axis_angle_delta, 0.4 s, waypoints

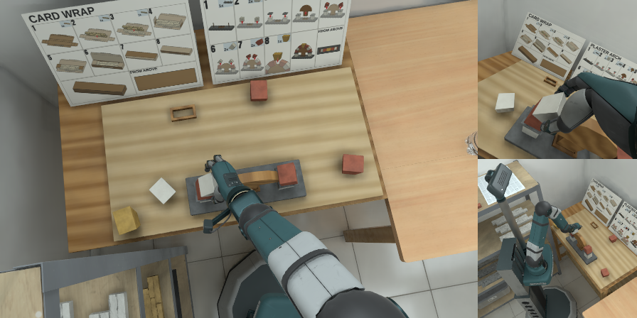R 325 401 187, -14 32 -94, 87 49 4, 61, tips 15 8 125, 21 84 125, 4 84 125. Base. Camera 216 297 1087, 21 7 -98, 35 -94 1

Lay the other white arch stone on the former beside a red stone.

position: -0.5 1.5 2.5; gripper: 7.9; thumb: 0.1 -0.8 0.0; index: 0.0 1.0 0.0; middle: 0.0 1.0 0.0
base: 0.0 0.0 0.0
